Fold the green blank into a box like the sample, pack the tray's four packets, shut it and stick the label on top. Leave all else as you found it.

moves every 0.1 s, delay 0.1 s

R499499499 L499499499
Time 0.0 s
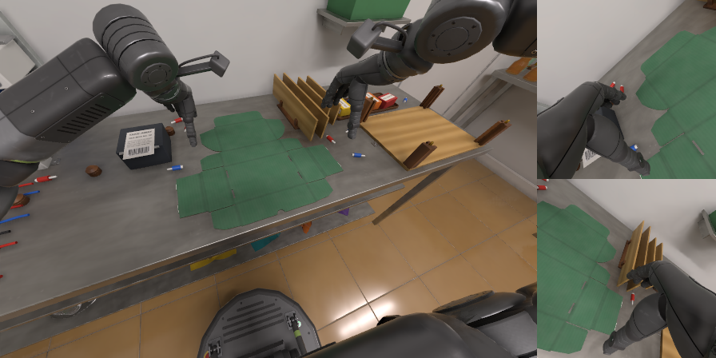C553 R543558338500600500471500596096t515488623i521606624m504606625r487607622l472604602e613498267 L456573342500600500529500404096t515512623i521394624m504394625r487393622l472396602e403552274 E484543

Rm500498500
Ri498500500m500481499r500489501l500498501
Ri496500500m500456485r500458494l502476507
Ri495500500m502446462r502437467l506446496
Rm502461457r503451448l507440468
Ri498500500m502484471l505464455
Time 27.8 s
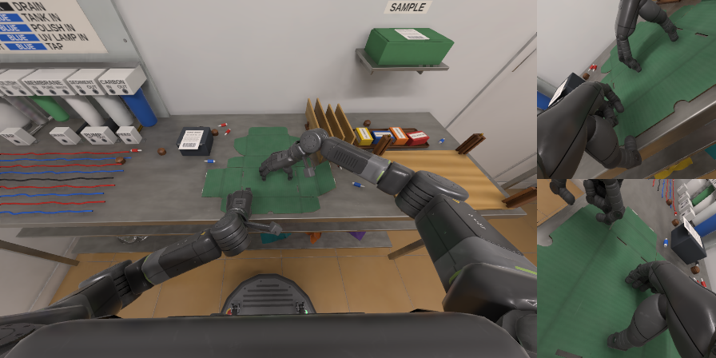C554 R509640353499600507400499502084t512496624i521595625m504595625r488596621l473597606e590586301 L483640320495597525499525403024t516480606i516426607m506457575r490460566l478461560e413620258 E499551

Rt503505501
hold
hold
R504519498 L518497501494505499500
R504520498 L536494502489510498500
L549495502488511497500
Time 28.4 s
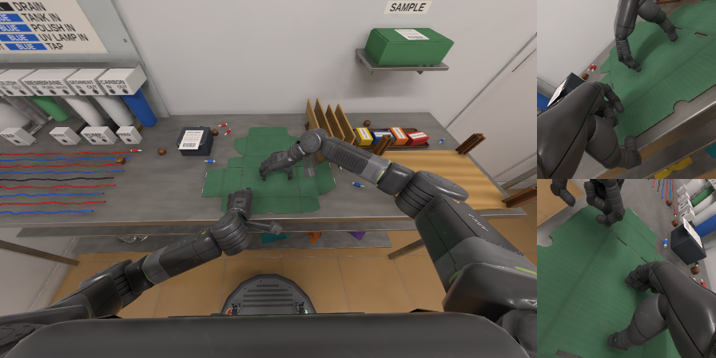C554 R509640353498600507400498502084t512496624i520595625m504594625r488596621l473597606e591586301 L485640320496597522497522403024t516480606i516426607m506457575r490460566l478461560e414621260 E499551

R505520498 L551500502491508498500e541504522
L547506501495504499500e539504515
L539510502e532504508
L523515503
L509516505
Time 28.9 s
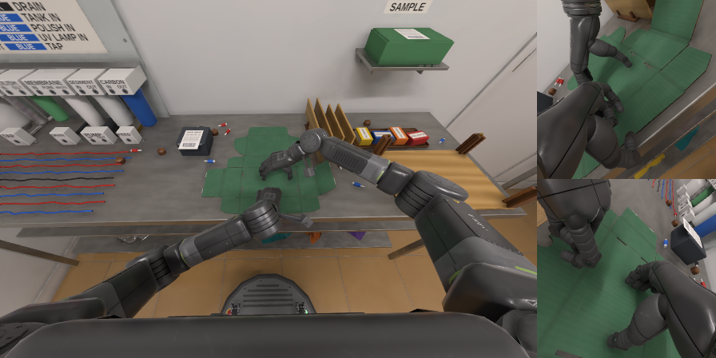C554 R508640353498600507400498502084t512496624i520595625m504594625r488596621l473597606e590586301 L507640320501600510486510401024t516480606i516426607m506457575r490460566l478461560e433622269 E499551

Rt503506501 L500511508
L499505511
L499502513
L499501512
Rt503505501 L499502510
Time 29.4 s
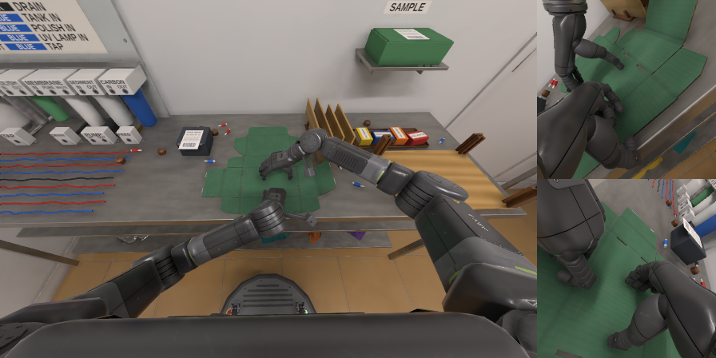C554 R509640353498600507400498502084t512496624i520595625m504594625r488596621l473597606e590586302 L510644323501600510486510401025t516482606i516426607m506457575r490460566l478461560e435623270 E499551

L499501509
Rt504504501i501499500 L499498508t500496499
L499493508
L499489508t500494498
L500486508
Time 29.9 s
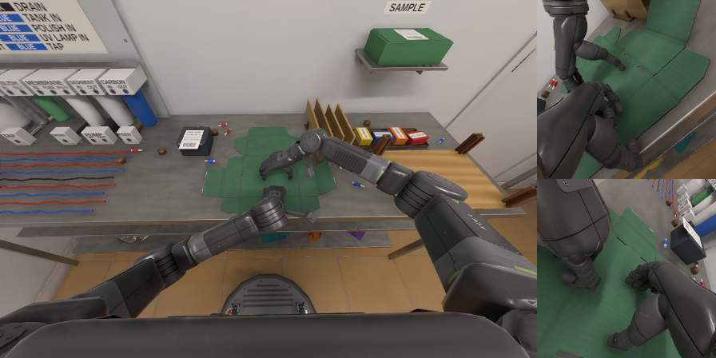C554 R509640354498600507400498502084t512496623i520595625m504594625r488596621l473597606e590587302 L510643325501600509486509401028t518485608i516426607m506457575r490460566l478461560e435622271 E499551

L500485510t499492496
L500484512
Rt504504501 L499483514t499491495
L499482515
L499486512t498493496e501493511
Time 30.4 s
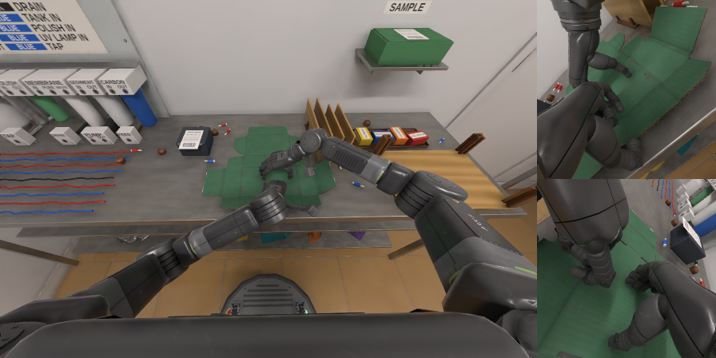C554 R509640354498600508400498503084t510496623i520595625m503594625r488596621l473597606e590587302 L510637326501600509486510401026t519482607i516426607m506457575r490460566l478461560e437621274 E499551

L499492501t499502501
L494496489t499504502
L488498481501500500500t500504502
L477504483503498501500
L468509490505495501500t500501501
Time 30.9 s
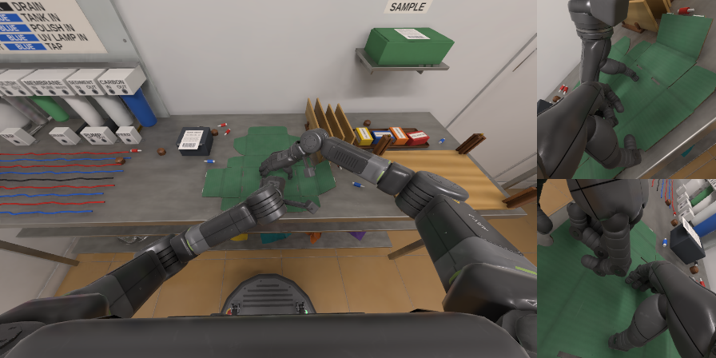C554 R509640353498600508400498503084t510496623i520595625m504594625r488596621l473597606e590586301 L508632324501599511487511401023t516480606i516426607m506457575r490460566l478461560e435620274 E499551

L461512495506494501500
L459513497506494502500
L458514498507494502500e462497479
L461513498507493502500e464495480
L475509499e478496486
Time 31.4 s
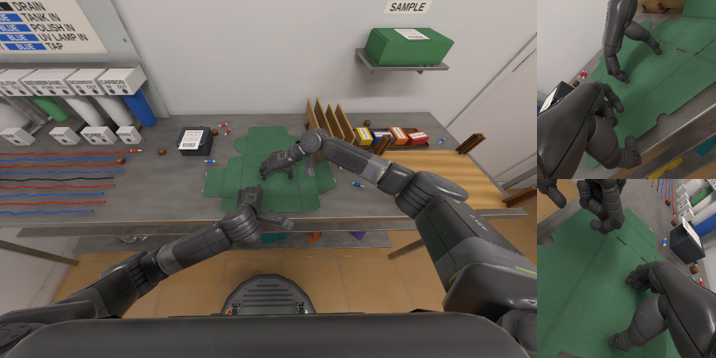C554 R509640354498600508400498503084t510496623i520595625m503594625r488596621l473597606e591586301 L489637321497598521495521402024t516481606i516426607m506457575r490460566l478461560e418621263 E499551

hold
hold
hold
hold
R504517496
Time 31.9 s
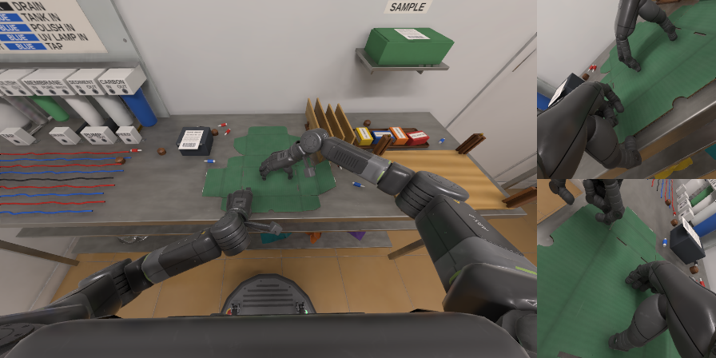C554 R509640354498600508400498503084t510496623i520595625m503594625r488596621l473597606e590586301 L483640320495597524499524403024t516481606i516426607m506457575r490460566l478461560e413620259 E499551

R503515495 L500500501
R502515493 L498500498
R500514489 L495500493
R498514484 L494501490
R496514480 L493500489
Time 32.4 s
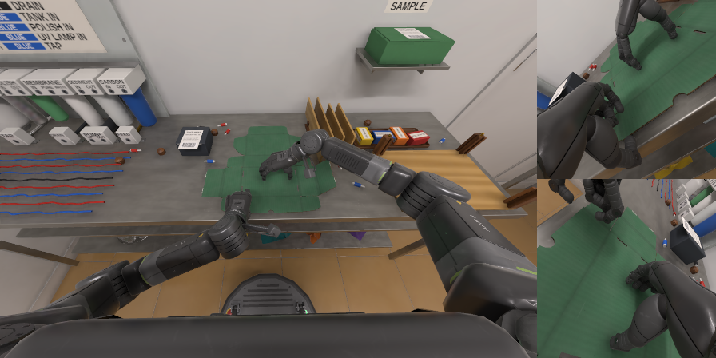C554 R508640352498600508400498503084t508496623i520595625m503594625r488596621l473597606e591587300 L482640318495597524499524403024t516481606i516426607m506457575r490460566l478461560e411620257 E499551

R494514479 L493500489
R494514478 L493499490
R494514479e503504496 L494500490
R494514480 L494500490
R496514485
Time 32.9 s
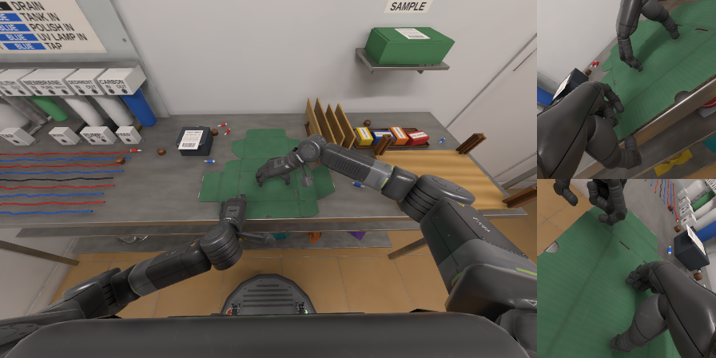C554 R505640345498600508400497503085t507495623i520595625m503594625r488596621l473597606e593587299 L479640312495597524499524403024t516481606i516426607m506457575r490460566l478461560e408619253 E499551

L498500498
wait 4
L499500500
hold
hold
hold
R502506495
R504499499
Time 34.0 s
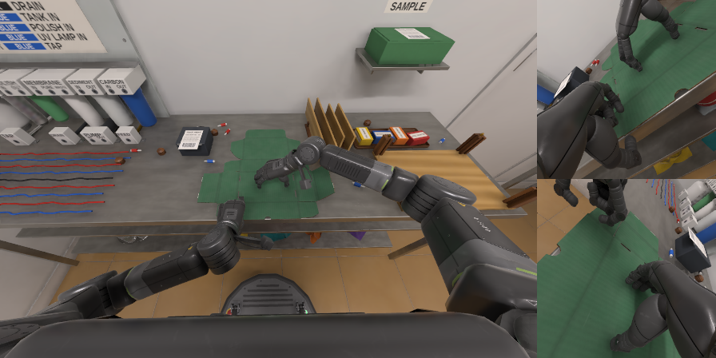C554 R505640343498600508400497503085t507495623i520595625m503594625r488596621l473597606e593587299 L478640311495597524499524403024t516481606i516426607m506457575r490460566l478461560e406619252 E499551

R510496513
R515495527m501499500
R513501524t501500500
R506509513
R500510501 L498499499
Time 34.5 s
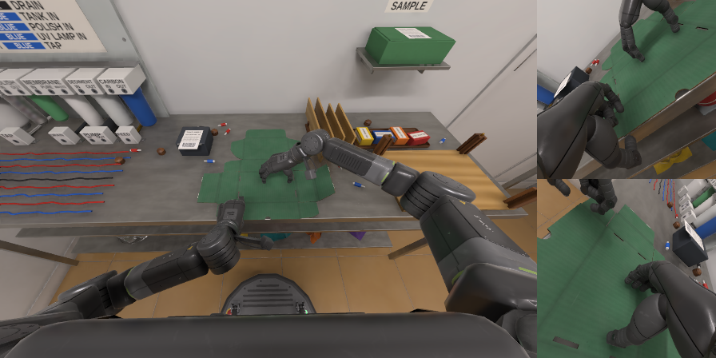C554 R509639350498600506400498502080t514499624i521595625m504595625r488596621l473597606e592586300 L478640311495597524499524403024t516481606i516426607m506457575r490460566l478461560e407619251 E499551

R498509495 L496499498
R495508491 L495499499
R492508487i501501500m501501500 L495499499
R490508485t502504501 L495499499
R489508484t503505501 L494499499
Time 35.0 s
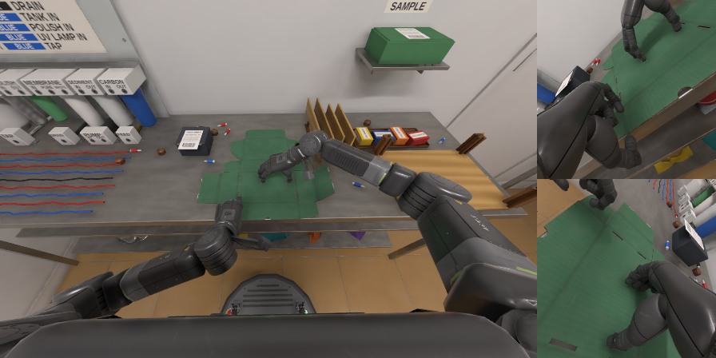C554 R507640349498600506400498503084t512495623i520594625m504594625r488596621l473597606e591587300 L476639310495597524499524403024t516481606i516426607m506457575r490460566l478461560e405618251 E499551

R489508484t504506502i501501500 L494499499
R490507485t505507502 L494499499
R493507489t506508502i502501500
Rt507509502m500501501
R499507495t507510502
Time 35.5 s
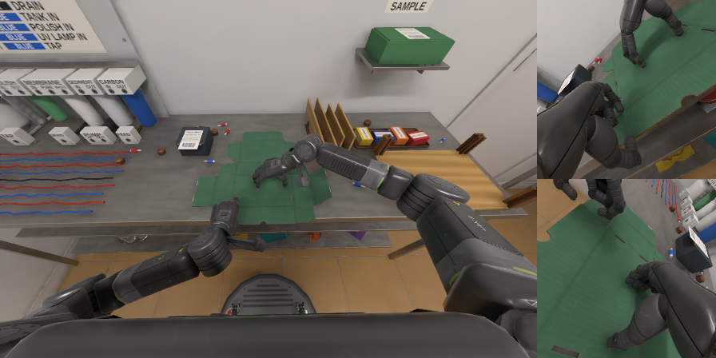C554 R503640344498600507400498502086t512494624i521595625m504595625r488596621l473597606e591587300 L473639310495597524499524403024t516481606i516426607m506457575r490460566l478461560e402617249 E499551

Rt507511502
Rt508511501
Rt508511501i499499500
Rt508511501
R500508498t508511501 B499500500
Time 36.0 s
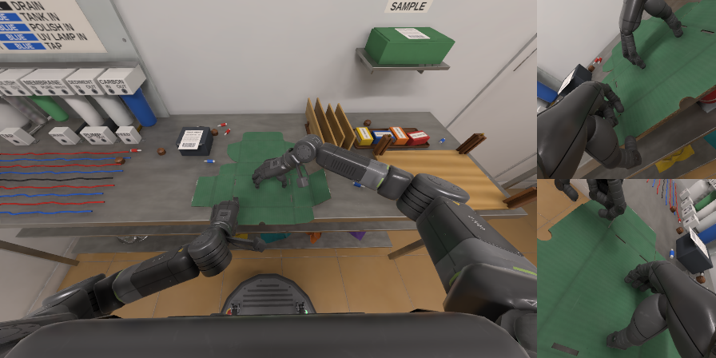C554 R503640344499600507400498502084t513497624i522596625m504596625r488596621l473597606e591587300 L473639310495597524499524403024t516481606i516426607m506457575r490460566l478461560e402617250 E499551

R502508500 B497502500
R504508503m500499500 B494504500
R505508506t507511502 B491506500
R505508508m500498500 B489506500
R505508508 B489507500
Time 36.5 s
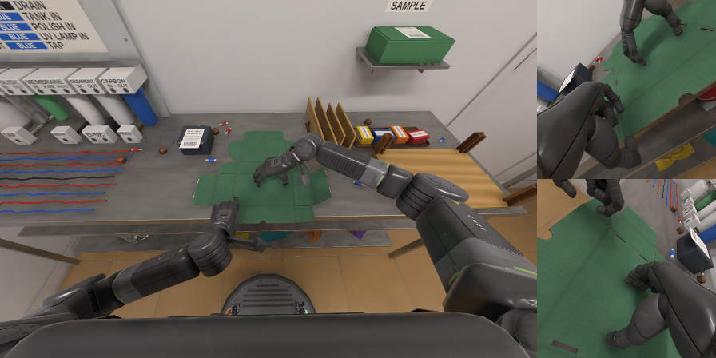C554 R504640346499600506400499502083t515498624i521595625m504597625r488596621l473597606e590587300 L473639310495597524499524403024t516481606i516426607m506457575r490460566l478461560e402617249 E499551

R505508507t507512501m500498500 B490506500
R504508505499500501500i500501500e500500500 B492505499
R503508502 B495503499
R502508500
hold
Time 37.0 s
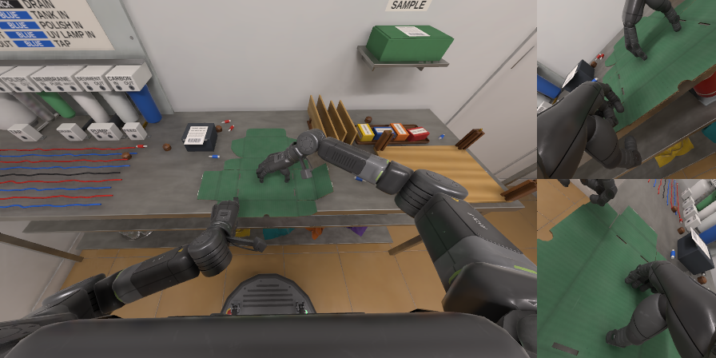C554 R507640351499600506400499501080t515500624i521595625m504595625r488596621l473597606e590586302 L474639310495597524499524403024t516481606i516426607m506457575r490460566l478461560e403617250 E499551

hold
Rt505508501m499499501
Rt504507501
Rt503506501
hold
Rt503505501
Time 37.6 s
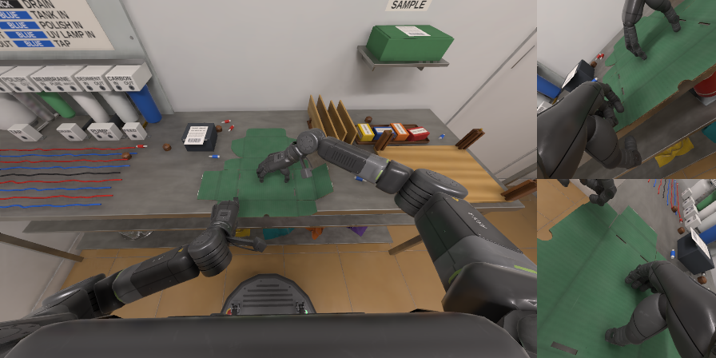C554 R506640351499600506400499501079t517501625i521595625m504594626r488596621l473597606e590585302 L474639310495597524499524403024t516481606i516426607m506457575r490460566l478461560e402617250 E499551

Rt502505501m500501500
hold
Rt502504501
R500501501500500500500t501504501 L503502503501500500500
R500503501t501503500 L510511510505499500500
R500506501m500501500 L515517516508498500500
R501509499t499499500 L514516518508498500500
R501510499t498499500m500502500 L509509518505499500500
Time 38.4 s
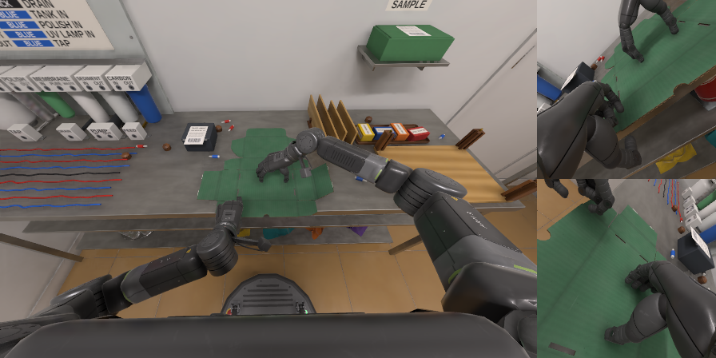C554 R506639351500600506400500502078t518502625i521595625m504594625r488596621l473597606e589585302 L477643313495595530500530405024t516481606i516426607m506457575r490460566l478461560e406619249 E499551

R502511499t497499500 L504505519
L501500518499500500500
Rt496499499 L500495514494500500500
Rm500503500 L500490510490499500500e505496519
Rt495499499 L500487509487499500500
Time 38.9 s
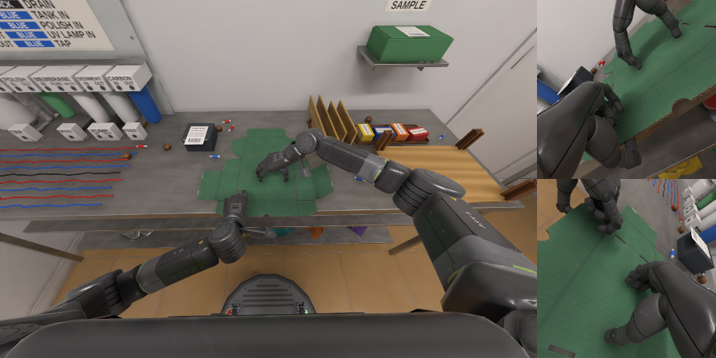C554 R506640351500600506400500502079t518500625i521595625m504594625r488596621l473597606e589586302 L479645322494595531501531405024t516481607i516426607m506457575r490460566l478461560e409620254 E499551

L500485511487500500500
Rt495498500i500499500 L500484514489500500500t500499499
Rt495498500 L500484514493500500500
Rt495498500 L501488510t500498498
R503510498i501499501
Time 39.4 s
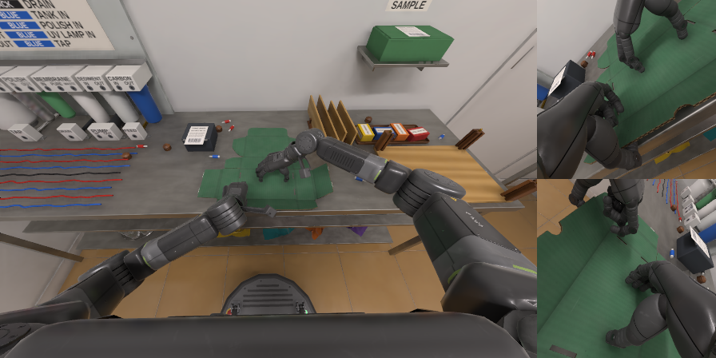C554 R506640351500600507400500502081t515499624i520595625m504596625r488596621l473597606e589586302 L478639326494599513501513401026t517482608i516426607m506457575r490460566l478461560e413618263 E499551

Ri502499501
Rm501501501 Lt501498498
Rt496498500m501500500
R503514497m500499500 L502497504t501497497
R503518496i502500500m500499500 L505495508500501500500
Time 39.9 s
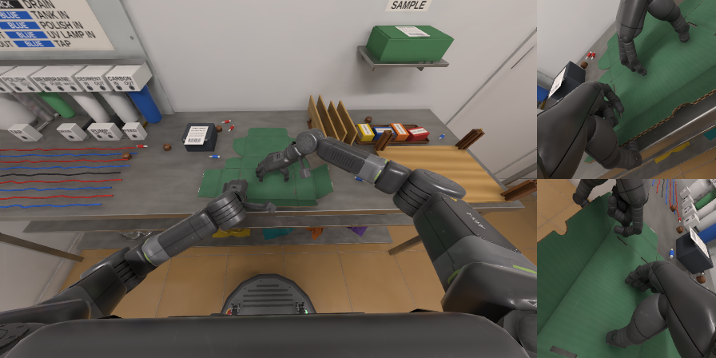C554 R506640351499600507400499503082t515499624i520595626m504596625r488596621l473597606e589586302 L478638327494599512501512401025t517482607i516426607m506457575r490460566l478461560e413618264 E499551

R504520496 L507492514500502500500
L509489520
Ri503502500 L508488526
Rt499500500 L506490531
Ri504502500 L504494533t502500499
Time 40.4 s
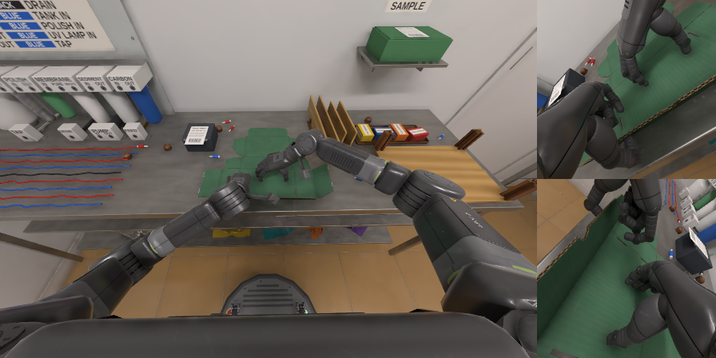C554 R505640352499600507400499503082t513498625i520593626m504596625r488596621l473597606e589586302 L481635333494599513499512401023t517480605i516426607m506457575r490460566l478461560e417617270 E499551

Rt499500499i504503499 L503498532
L502503529e505494513
Rt499500500m500499500 L501507524t501500500
Rt500501500 L500510518t501500500
L500510512t501500500
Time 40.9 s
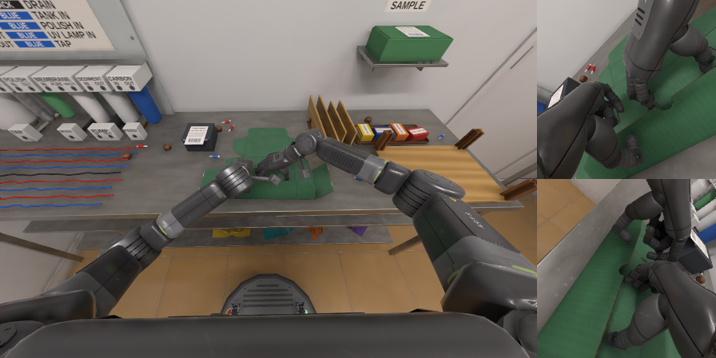C554 R505640352499600507400499503083t514497624i522596625m504596625r488596621l473597606e589586302 L482634346494599512499512401024t519480605i516426607m506457575r490460566l478461560e420614277 E499551

Ri502501501 L500509508
Rt501501501i502500501 L500508506
Rt501501501m501498501 L498501500500500500500t502499499
Rt502501501 L496491492500501500500
Ri501500501 L491479486500506500500t502499499
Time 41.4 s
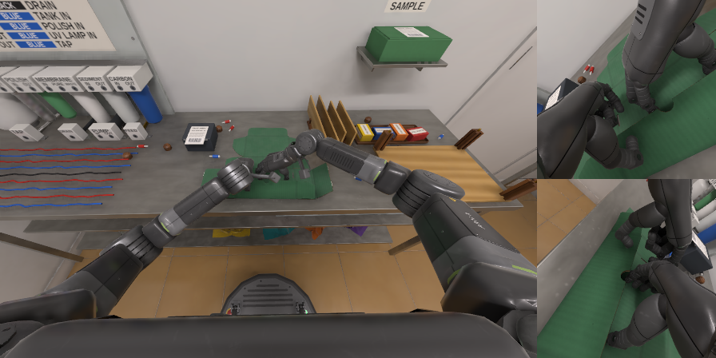C554 R505640352499600508400499503083t513498624i522596625m504595625r488596621l473597606e589586303 L482635348495599512499512401025t519481606i516426607m506457575r490460566l478461560e420613278 E499551

Ri501500500 L486468482500513501500
Rt501502501 L480471487501518501500
Ri500499499 L477483495501520502500t499500500
Rt502502501i500499500 L474495503500521502500t497501501
Rt502503500 L474499506500521502500t497501501
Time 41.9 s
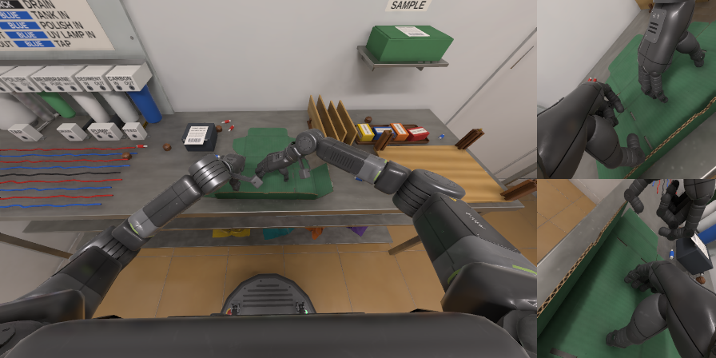C554 R505640352499600507400499502083t514498625i522596625m504595625r488596621l473597606e589586302 L475624341496599514477513403024t521480605i516426607m506457575r490460566l478461560e407608274 E499551

Ri499499500 L474501507501521502500t497500501e462476487
L475501506501521502500t498500500
Rt503504501m500499501 L475501506501521502500
Rt503504501i499499501m500499501 L475501507501520501500t499500500
L475502507501521501500
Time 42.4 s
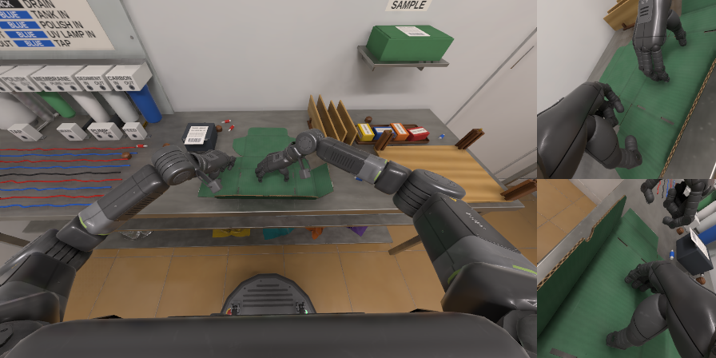C554 R505640351499600507400499502083t514497624i522596625m504595625r488596621l473597606e589586302 L462623343498599517443512418024t517481606i516426607m506457575r490460566l478461560e390597268 E499551

Rt503505501 L476503507500521502500
Rt504505501 L477506508499520502500
L479510509497519501500
L481515511496519500500
Ri499498500 L483519511495519500500
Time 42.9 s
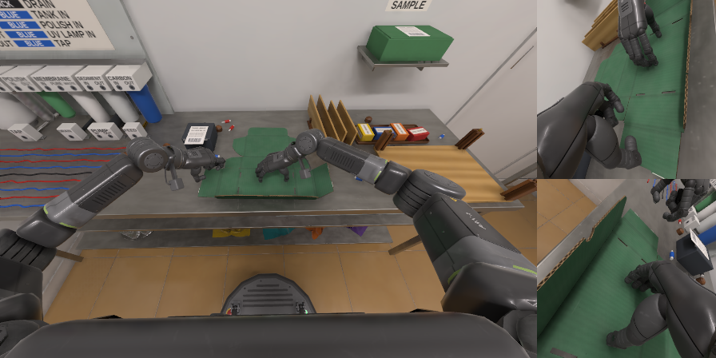C554 R505640351499600507400499501083t514497624i521596626m503595625r488596621l473597606e589586302 L449626346501599516419511443024t516481606i516426607m506457575r490460566l478461560e382588265 E499551

Rt505506501m501500500 L485521511494519500500
L486522511494519500500
L486521512494519501500
L486521511494519501500
L490515509496514500500
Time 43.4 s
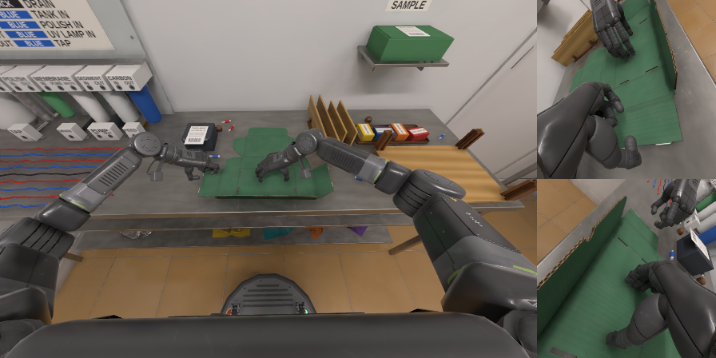C554 R506640351499600507400499501083t514498624i521596625m504595625r488596621l473597606e590586302 L441636350506600505405507471024t516481606i516426607m506457575r490460566l478461560e388590272 E499551

Rt505506501
L499502502
Rt505507502i498497501
Rm501499501 L500500501
Ri498496500 L501503501
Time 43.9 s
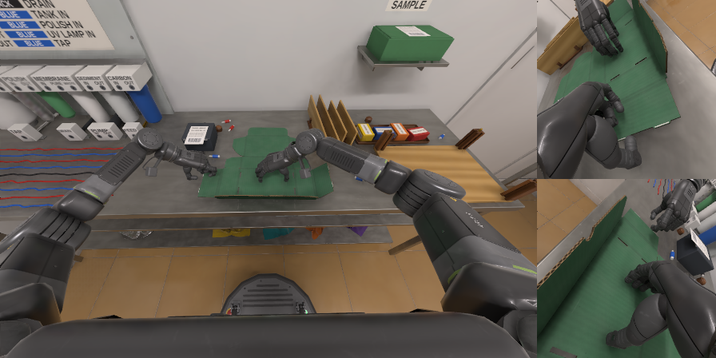C554 R506640351499600507400499501083t514498624i521596625m504595625r488596621l473597606e589586302 L438640352506600501402507483024t516481606i516426607m506457575r490460566l478461560e392590277 E499551

Rt506507501 L501512501
R504519498 L503519501
L507515501
R503519497t506508501 L511505501
R502519497m500500501 L512502500i500499501
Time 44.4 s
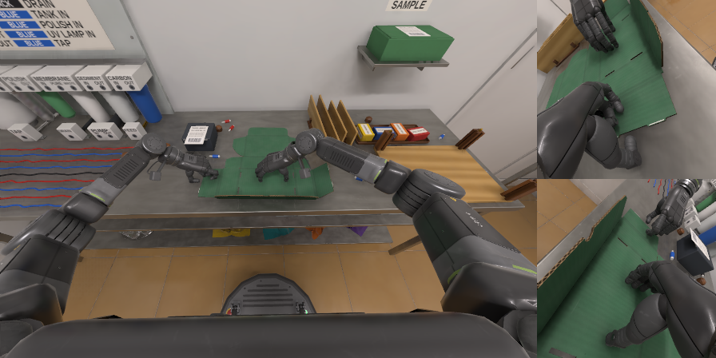C554 R505640351499600507400499501082t515497624i520595625m505595625r488596621l473597606e589586302 L439644352506600501402506482024t516481606i517426607m506457575r490460566l478461560e393592277 E499551

Rt506509501i500498501 L511502500
R502519497m500501501 L507502501
Rt506511501m500502501 L506501501499500500500i500498501
L506497501t501498500
Rt506512501i501500500m500503500 L506492501i499498501
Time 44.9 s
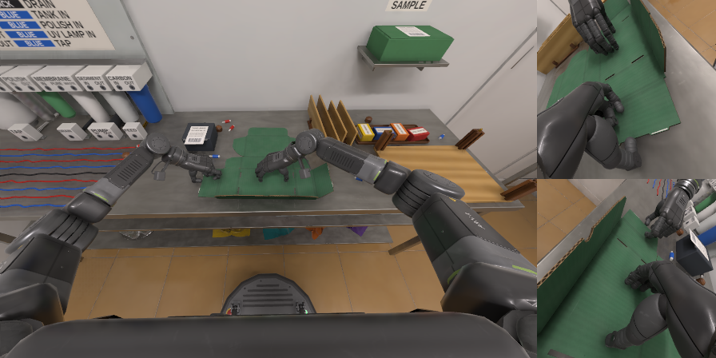C554 R505640352498600507400498501082t515496624i520593626m505593626r488596621l473597606e589586302 L442644352506600501402506482026t516482607i517426607m506457575r490460566l478461560e394593277 E499551

L506488501t501497499i499500500
Rt506513501i501501500m499503500 L507487501i500501500
Rm499503500 L508486500t501495497
Rt506514501m499503500 L510485501t502494497
L513483501t503494497
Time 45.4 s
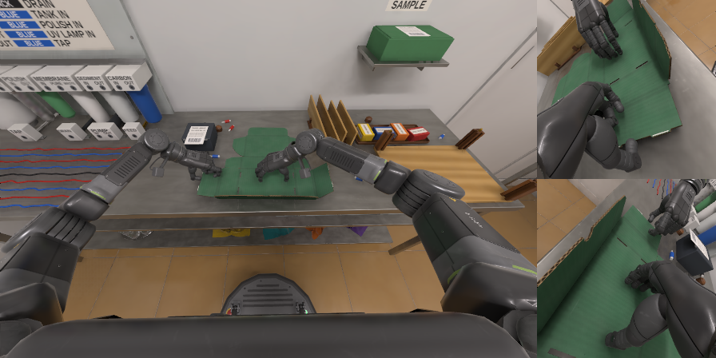C554 R505640352499600507400499501083t515497624i521594625m505595625r488596621l473597606e589586302 L443639351505600501402505482028t515484608i516425608m506457575r490460566l478461560e393591278 E499551

L517484501t503494497
Rt505514502i500501500m499502501 L520488500t502494497e502496505
Rt505515502m499501501 L524493500e504498505
L530497499
Ri501501500 L534501499
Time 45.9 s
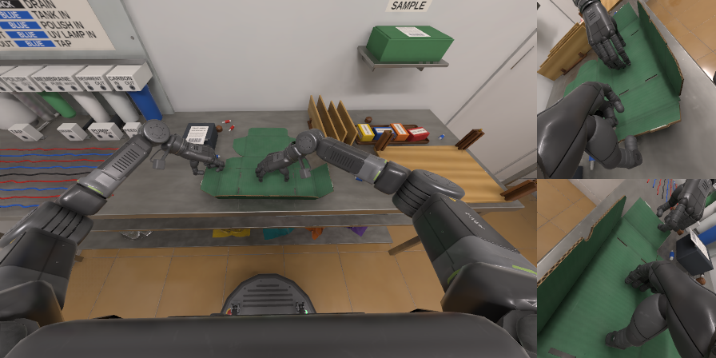C554 R506640352499600507400499501083t515497624i521594625m504596625r488596621l473597606e589586302 L448631352505600502402505482024t517480605i516426608m506457575r490460566l478461560e393588280 E499551

L534507500
Rt506516501 L527511500t501502501
Rm500500501 L515509501t501503502
Rm500499500 L504497504t501503502
L497485512
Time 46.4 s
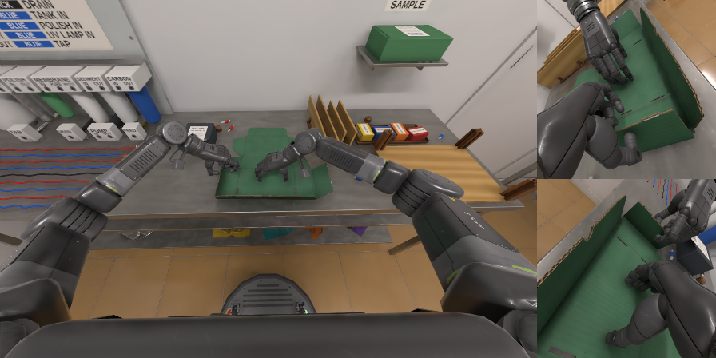C554 R505640351499600507400499501083t515498624i521595625m504597625r488596621l473597606e588586302 L460632352505600501402505482022t518478604i516426608m506457575r490460566l478461560e397590283 E499551

L495478524t500502501
Rm500498501 L495485542t499501500
Rt505516502 L497501551t498501500
Rm500497501 L498514549t498500500
L498523537
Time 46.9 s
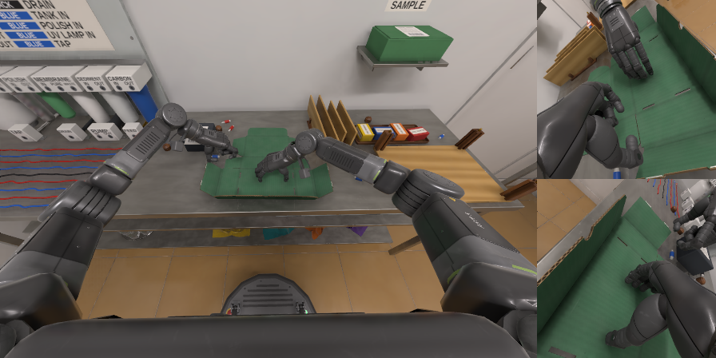C554 R505640352499600507400499501083t515498624i521595625m504597625r488596621l473597606e589586302 L458626366506600501402506482025t518481606i516426608m506457575r490460566l478461560e406586293 E499551

R501519496 L498533522
Rt504517501m499497500 L498535511
L498524504
Rm499496500
hold
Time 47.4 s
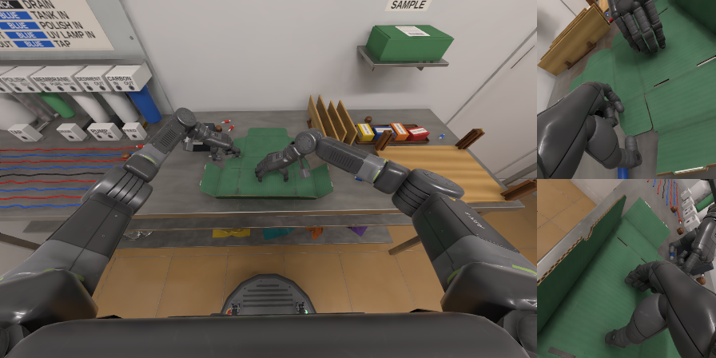C554 R505640351499600507400499501083t516498624i521595625m504596625r488596621l473597606e588586302 L457639376506600500402506482024t517481606i516426608m506457575r490460566l478461560e419585300 E499551

Rm500497501
Rt503516501
L500508501
Ri500500501 L501518502
R501518496 L504519501
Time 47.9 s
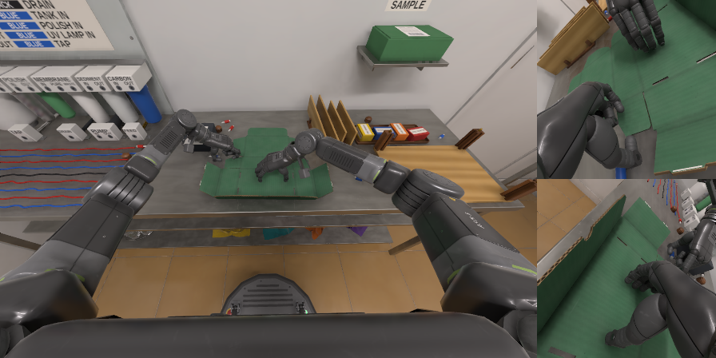C554 R505640352499600507400499502082t516498624i521595625m503595625r488596621l473597606e588586302 L457641376506600501402506482024t517481606i516426608m506457575r490460566l478461560e419585300 E499551

L507510501
Rm501498500 L509503501
L510502500
L508502500i500497501
Rt503516501i500499499 Li499497501
